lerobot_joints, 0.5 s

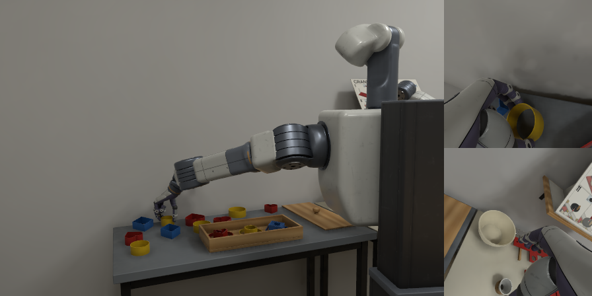R joints 76 54 -44 109 -115 99 -139, 556 -285 1141, 0 0 -100, 100 0 0, 96, tips 15 -12 123, 21 106 124, 4 106 125, -13 107 122, -28 104 102. L joints 62 53 -68 50 44 -60 67, 644 614 831, 0 0 -100, -51 -86 0, 52, tips 15 -11 124, 24 -78 125, 6 -77 125, -10 -40 64, -21 -39 57. Torso joints 687. Base. Camera -766 445 1281, 99 -5 -11, -6 -100 -3
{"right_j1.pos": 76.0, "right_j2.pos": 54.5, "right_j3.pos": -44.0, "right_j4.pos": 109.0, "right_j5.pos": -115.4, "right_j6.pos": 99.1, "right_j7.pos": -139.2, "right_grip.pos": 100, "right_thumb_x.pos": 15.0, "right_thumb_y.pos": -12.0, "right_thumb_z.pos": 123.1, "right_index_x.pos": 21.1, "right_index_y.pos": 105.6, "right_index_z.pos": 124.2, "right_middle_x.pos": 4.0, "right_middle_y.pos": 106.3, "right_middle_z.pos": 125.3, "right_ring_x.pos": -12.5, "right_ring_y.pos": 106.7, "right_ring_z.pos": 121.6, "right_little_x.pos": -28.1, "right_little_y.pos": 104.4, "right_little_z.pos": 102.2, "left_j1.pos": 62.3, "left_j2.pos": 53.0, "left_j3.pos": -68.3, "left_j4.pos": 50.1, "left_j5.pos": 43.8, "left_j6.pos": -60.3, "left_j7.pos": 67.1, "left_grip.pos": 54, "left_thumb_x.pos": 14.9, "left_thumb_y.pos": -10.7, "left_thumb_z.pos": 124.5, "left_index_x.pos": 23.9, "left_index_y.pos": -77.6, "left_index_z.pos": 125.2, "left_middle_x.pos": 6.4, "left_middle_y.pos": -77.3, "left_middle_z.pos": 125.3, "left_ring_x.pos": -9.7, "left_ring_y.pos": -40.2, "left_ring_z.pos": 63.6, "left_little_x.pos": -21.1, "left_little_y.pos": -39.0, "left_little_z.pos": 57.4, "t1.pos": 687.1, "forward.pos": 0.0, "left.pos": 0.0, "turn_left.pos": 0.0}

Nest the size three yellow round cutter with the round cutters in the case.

{"right_j1.pos": 76.0, "right_j2.pos": 54.5, "right_j3.pos": -44.0, "right_j4.pos": 109.0, "right_j5.pos": -115.3, "right_j6.pos": 99.2, "right_j7.pos": -139.1, "right_grip.pos": 100, "right_thumb_x.pos": 14.9, "right_thumb_y.pos": -12.0, "right_thumb_z.pos": 123.1, "right_index_x.pos": 21.1, "right_index_y.pos": 105.6, "right_index_z.pos": 124.3, "right_middle_x.pos": 3.9, "right_middle_y.pos": 106.3, "right_middle_z.pos": 125.3, "right_ring_x.pos": -12.6, "right_ring_y.pos": 106.7, "right_ring_z.pos": 121.6, "right_little_x.pos": -28.1, "right_little_y.pos": 104.3, "right_little_z.pos": 102.2, "left_j1.pos": 63.8, "left_j2.pos": 61.8, "left_j3.pos": -66.0, "left_j4.pos": 68.0, "left_j5.pos": 45.8, "left_j6.pos": -67.0, "left_j7.pos": 64.1, "left_grip.pos": 39, "left_thumb_x.pos": 15.7, "left_thumb_y.pos": -19.1, "left_thumb_z.pos": 124.6, "left_index_x.pos": 22.8, "left_index_y.pos": -72.2, "left_index_z.pos": 125.3, "left_middle_x.pos": 6.3, "left_middle_y.pos": -72.1, "left_middle_z.pos": 124.5, "left_ring_x.pos": -9.6, "left_ring_y.pos": -40.2, "left_ring_z.pos": 58.1, "left_little_x.pos": -20.6, "left_little_y.pos": -39.8, "left_little_z.pos": 52.9, "t1.pos": 687.1, "forward.pos": 0.0, "left.pos": 0.1, "turn_left.pos": 0.0}
